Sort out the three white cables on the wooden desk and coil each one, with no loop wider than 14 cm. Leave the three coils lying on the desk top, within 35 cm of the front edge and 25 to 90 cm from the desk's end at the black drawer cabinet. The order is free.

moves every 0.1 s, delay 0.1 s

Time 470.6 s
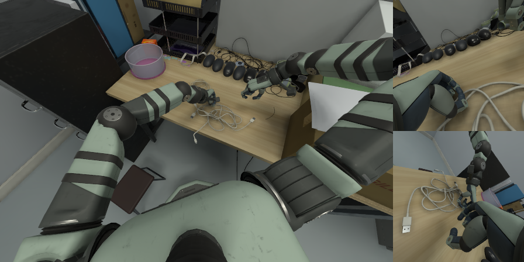C561 R560614354496600501401496510012t514522590i514557592m505537562r492533555e595528294 L523633363545589494481503402000t515469591i517459591m505464562r492466555e447572294

Lt502485490i503513490m500500497
L498495499t502483489i503514489r500500497
L498490499m500500497
L498487499t502484490m500500497r500500498
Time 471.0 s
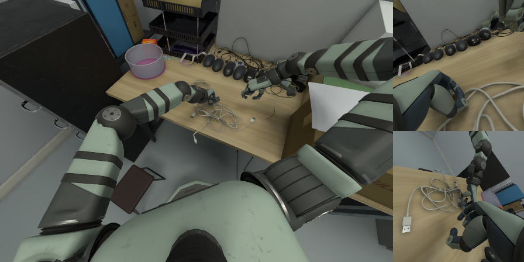C561 R560614354496600501401496510012t514522590i514557592m505537562r492533555e594528294 L523631363545589494481503402000t515467590i517460591m506463559r492466552e447571294

L498488498i503514488r500500498
L498492498m500500497r500500498
Lt501486492i502510492r500500498
Lm500500497r500500498
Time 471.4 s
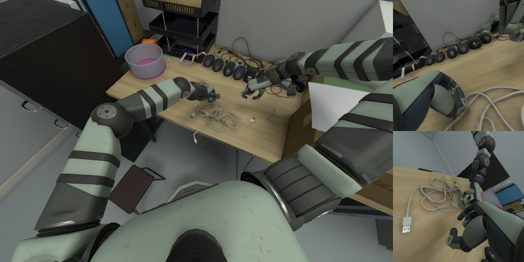C561 R560614354496600501401496510012t514522590i514557592m505537562r492533555e594528294 L522628362545589494481503402000t515467590i517460591m506463555r492466550e446569294

Lr500499498
Lt501490494i502508494m500500498r500499498
Lt500495497i501503497m500500498r500499498
Lt500500499i500499499r500499498
Lm500499500r500499500
R499499499500499500500t500501500i500498500 Lt500500499m500499502
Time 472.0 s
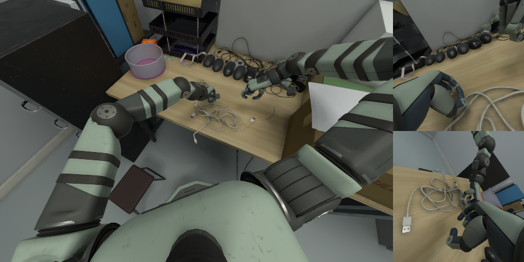C561 R560614354496600501401496510012t514522590i514557592m505537562r492533555e594528294 L522628362545589494481503402000t514467590i517458591m506463553r492465547e446569294

R495501500500493500500 L497497499500497500500t500503500i500496501m500500504r500501503
R491502500501486500500t500504499i500496499m500500498r500501498 L495496499500494500500t499510501i498487501m500501506r500501504
R489503500502482500500t500501500i500499500m499500500r500501500 L493495499500493500500t500512499i498482501m500501507r500501505
R489503501502481500500t500502499i500498499m500500499 L494496498500494500500t500513500m500500506r500501505
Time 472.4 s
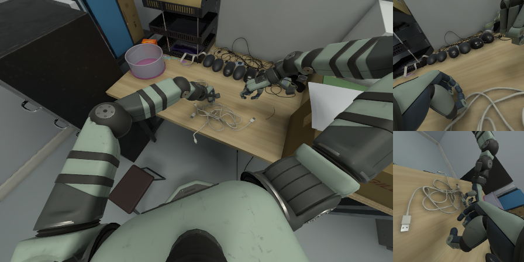C561 R558615355496600501400496496009t514524590i515554591m505536561r492534554e591529299 L521628363545589496486503401003t514472590i516450592m506464557r492465550e444568294

R490503500501482501500t500500501i500501501m500500501 L496497498501496500500t500508500r500501504
R490503500501482501500i500501500 Lt500504501r500501503
R489504500502482500500
R488504500502482500500 Li500501500
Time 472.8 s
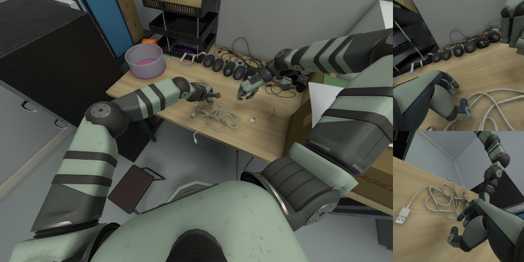C561 R554617355495600501404495473008t514525590i515554592m505536562r492534555e587531304 L520627362545589499491503400018t514482590i514439592m506463562r492466555e444568294

R488506500502482501500 Lt500499500
R487508499502482501500
R486510498502482501500
R485512498502482501500
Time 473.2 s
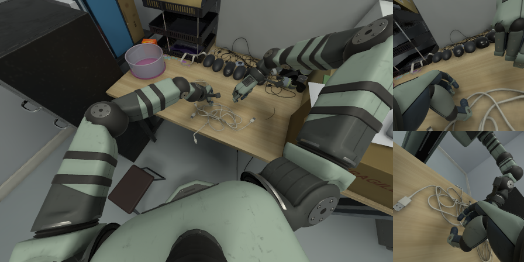C561 R548620356493600503417496445009t514524591i515555591m505536562r492534555e577534312 L520627362545589499491504400018t514482591i514440592m506463562r492467555e444568294

R484513497502482501500
R484514497502482501500
R484514497502482501500
R485513497502484501500
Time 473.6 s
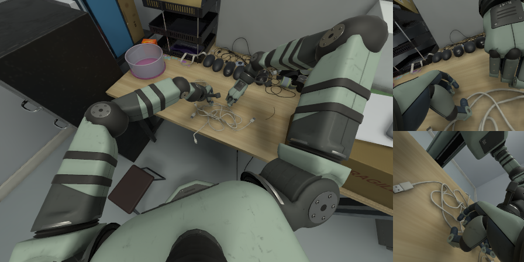C561 R543625356491600503432497427009t514524591i515555591m505536562r492534555e571536317 L520627362545589499491504400017t514481590i514440592m506463562r492467555e444568294

R490508497502490500500
hold
hold
hold
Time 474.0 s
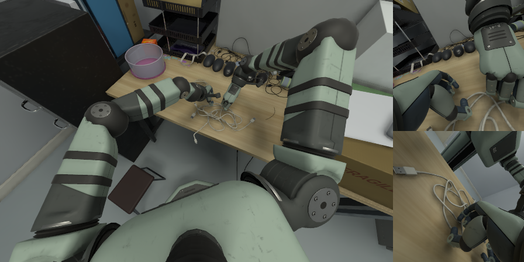C561 R539629355491599504445498417009t514524591i515555591m505536562r492534555e565538320 L520627362545589499491503400017t514481590i514440592m506463562r492467555e444568294

hold
R499499499500500500500 L499499499
R500501500
R502505502
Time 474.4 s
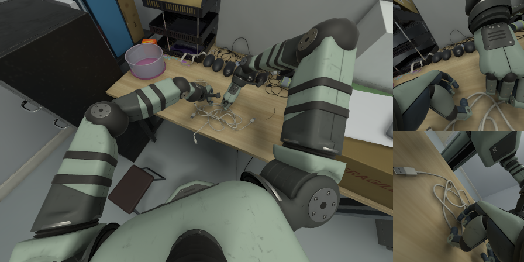C561 R539629355490599504444498417009t514524591i515555591m505536562r492534555e565539320 L520627362545589499491504400017t514481590i514440592m506463562r492467555e444568294

R502508503
R500509501
R499507499
hold
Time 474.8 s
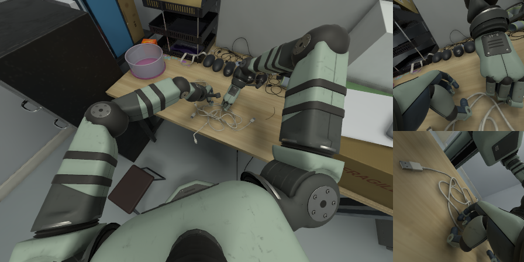C561 R539633356490599504444498417009t514525590i515555591m505536562r492534555e564542321 L520627362545589499491503400017t514481590i514440592m506463562r492467555e444568294

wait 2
Rt501501500i500499501
Rt500504500i500496501
hold
Ri500495500
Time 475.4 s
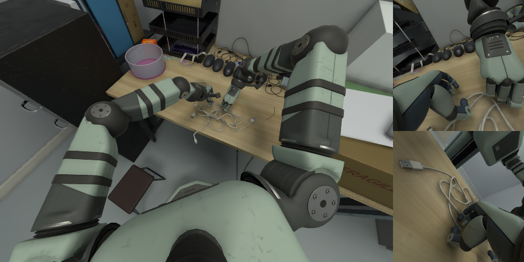C561 R539633356490599504445498417005t514527590i515553592m505536562r492534555e565542322 L520627363545589499491504400017t514481590i514440592m506463562r492467555e444568294

Rt500502500i500495500
Ri500495500
Rt500501500i500495500
Rt500503500
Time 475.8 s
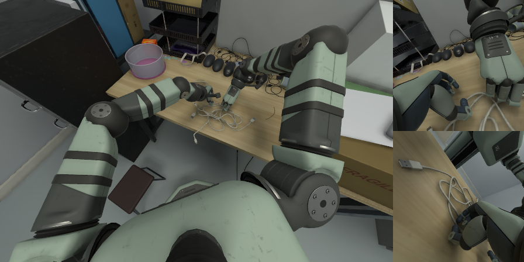C561 R539633356490599504445498417001t514529590i515548591m505536562r492534555e565542322 L520627363545589499491504400017t514481590i514440592m506463562r492467555e444568294

Rt500503500i500495500
Rt500504500
Rt500504500i500496500
Rt500504500i500495500
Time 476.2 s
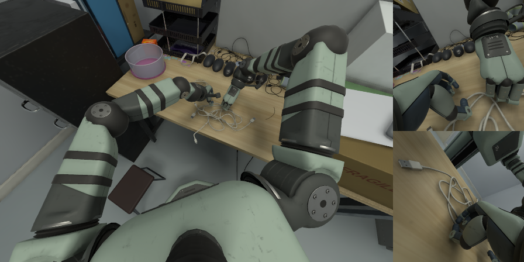C561 R539633356490599504445498417000t514532591i516546592m505536562r492534555e565542322 L520627363545589499491504400017t514481590i514440592m506463562r492467555e444568294

Rt500504500
Rt500505500i500499500
Rt501504497i501496497
Rt502510494i502490494m500500498r500500498
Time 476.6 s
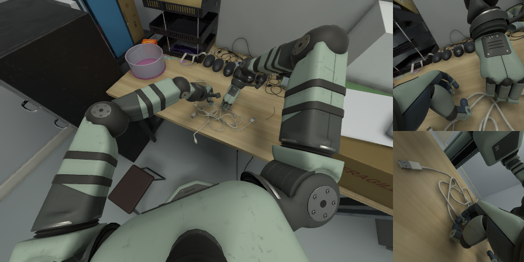C561 R539632357490599504445498417000t514533592i515546593m505536562r492534555e565542322 L520627363545589499491504400017t514481590i514440592m506463562r492467555e444568294

Rt502514490i503485490m500500497
Rt502515490i503485490r500500497
Rt502515490m500500497
Rm500500497r500500498
Rr500500498
Rm500500497r500500498
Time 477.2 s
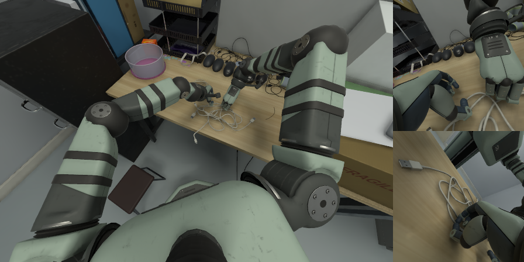C561 R539633357490599504445498417000t514534591i516545592m505537557r492534551e565542322 L520627363545589499491504400017t514481590i514440592m506463562r492467555e444568294

Rr500500498
R500500499m500500498r500500498
R501495499m500500498r499500498
R501489499r499501498
R501484499m500501498
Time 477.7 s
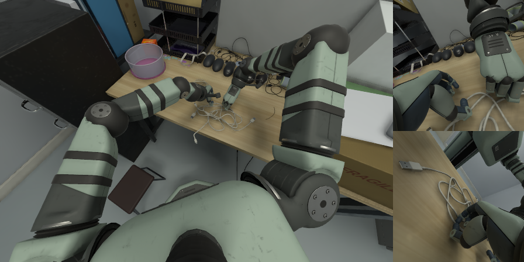C561 R539631356490599504444498417000t514533591i516545592m505537554r491535548e565540321 L520627362545589499491503400017t514481590i514440592m506463562r492467555e444568294

R502482499r500501499
R502481500t502513492i503487492r500501499
R502482500t501509495i501491495
R501488499t501507496i501492496
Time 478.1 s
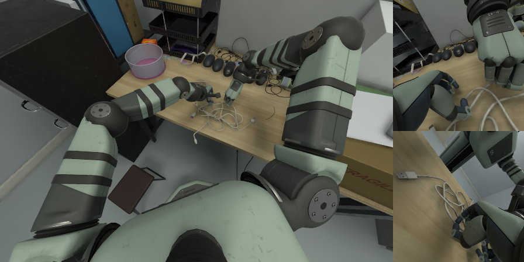C561 R540623357490599504444498417000t515533591i517545592m505538553r491536547e566537319 L520627362545589499491504400017t514481590i514440592m506463562r492467555e444568294

hold
R500499499
hold
hold
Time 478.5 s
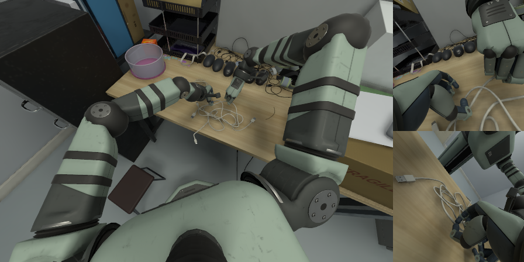C561 R540622357490599504444498417000t514533591i516545592m505538553r491536547e566536318 L520627362545589499491504400017t514481590i514440592m506463562r492467555e444568294

hold
L502502498500501500500t500499500i500502500
L504504497500502500500i500501500
L504506497500503500500t500496499i500505498m500500499r500500499
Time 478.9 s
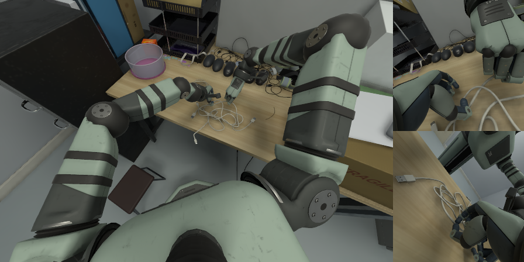C561 R540622357490599504444498417000t514533591i516545592m505538553r491536547e566536318 L521628362545589498490503401016t514481591i514441592m506463562r492467555e445568294

L502506497t500499500i500502500m499500500r500499500
L501507497i500501500
L501507498t500495499i501505499m500500499r500500499
L500504498t500500501i500500501m500500501r500501500
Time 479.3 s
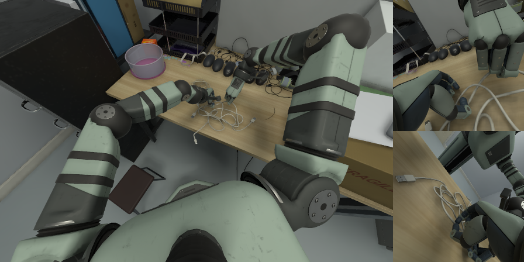C561 R540622357490599504444498417000t514533591i516545592m505538553r491536547e566536318 L522631362545589497488503401013t514479590i515444591m505463562r492466555e445570294

Lt500499500i500499500
Lm500500501r500500501
L499499499
Lt500499500i500502500
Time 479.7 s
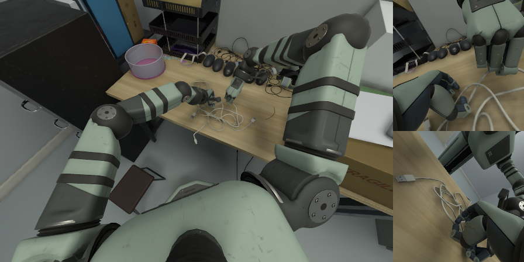C561 R540622357490599504444498417000t514533591i516545592m505538553r491536547e566536318 L522631362545589497488503401012t515477590i515443591m505463563r492466556e445570294

Lt500496500i500505500
hold
Lt500496500i501505500
Li501505500
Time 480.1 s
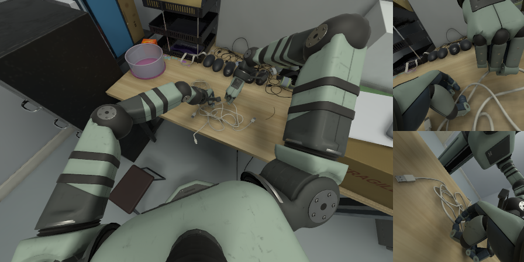C561 R540622357490599504444498417000t514533591i516545592m505538553r491536547e566536318 L522631362545589497488503401006t515474590i515448592m505463562r492466556e445570294

Li501505500
Lt499498500i500505500
Li500505500
Lt499497500i500505500
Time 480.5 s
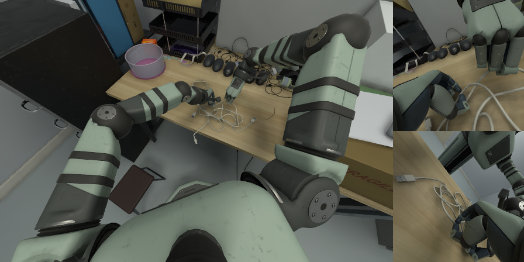C561 R540622357490599504444498417000t514533591i516545592m505538553r491536547e566536318 L522631362545589497488503401002t515472590i516453592m505463562r492466556e445570294

Lt500496500i501505500
Lt500496500i501505499
Lt500495500i501505499
Li500505498
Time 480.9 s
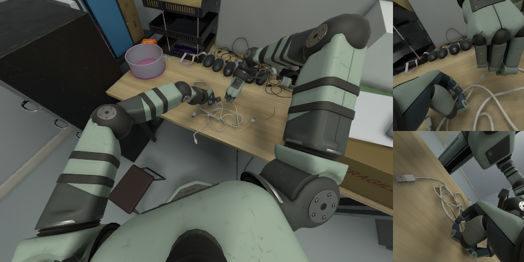C561 R540622357490599504444498417000t514533591i516545592m505538553r491536547e566536318 L522631362545589497488503401000t514470591i516457592m505463562r492466556e445570294

Lt501497498i501504497
Lt502491494i502509493m500500498r500500498
Lt502485491i503514489m500500497
Lt502484490i503515488r500500497
Lm500500497
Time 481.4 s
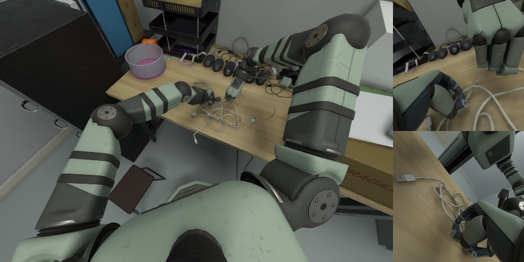C561 R540622357490599504444498417000t514533591i516545592m505538553r491536547e566536318 L522631362545589497488503401000t514469591i516457592m505463560r492466553e445570294

Lm500500497r500500498
Lr500500498
Lm500500497r500500498
L499498499r500500498
R502497498 L496491499501500501500m500500497r500500498
R504495497 L493484498501500503500r500500498
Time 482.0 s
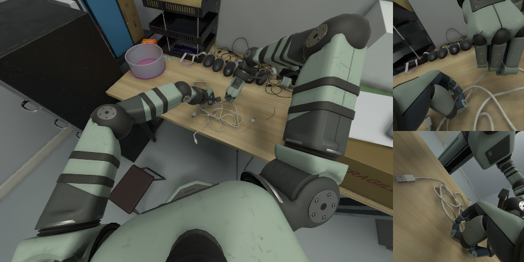C561 R541622357490599504444498417000t514533591i516545592m505538553r491536547e567536318 L522631362545589497488503401000t514469591i516457592m505463556r492466550e445569294

R506494495 L490481497502500504500m500500498r500499498
R508494494 L487482497502499504500m500499498
R510495494500501500500 L482484498502499505500r500499499e491489499
R512496493500503500500 L479485497502500507500r500499499e488489497
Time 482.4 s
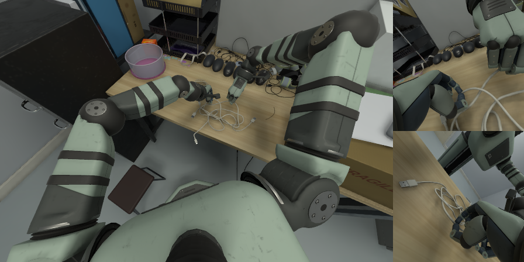C561 R544620355490599504444498417000t514533591i516545592m505538553r491536547e568534316 L517624361540592500488505401000t514469591i516457592m505463553r492465548e441563294

R513496491500503500500 L477487496502500507500
R514496490499503500500 L476489496503499507500r500499499
R514496490499503500500 L473490497503499507500
R515496490500503500500 L472492498503498507500
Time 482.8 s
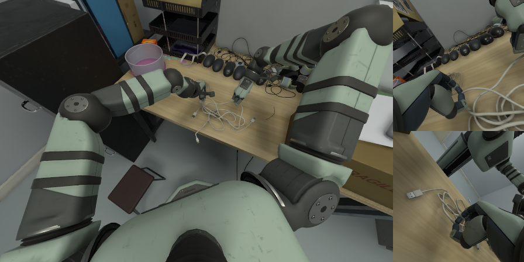C561 R550619352490599504440497420000t514533591i516545592m505538553r491536547e572531313 L507619360530595504488508401000t514469591i516457592m505462553r492464547e435558292

R514496491500503500500 L472494498503498507500
R514496491500503500500 L471495498503498507500
R515496490499503500500 L470496499503498507500
R514496491499503500500 L472497499503498506500
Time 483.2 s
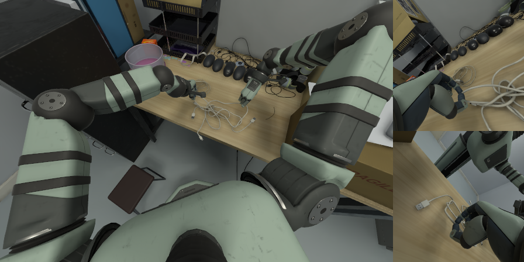C561 R556618349490599504437497423000t514533591i516545592m505538553r491536547e575529310 L494617360520598509490511401000t514469591i516457592m505462553r492464547e429553290

R508498494500502500500 L483498499502498504500
R502499497 L494499499501499502500
hold
hold
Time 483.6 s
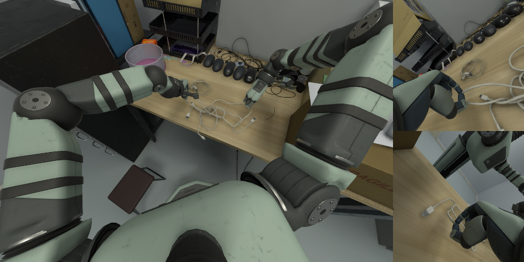C561 R559618347490599504435496424000t514533591i516545592m505538553r491536547e576528309 L488617361515598512492513401000t514469591i516457592m505462553r492464547e427552289

hold
hold
R501495498500501500500 L489499501501499501500
R502491498500502500500 L478499504502498503500e489503497
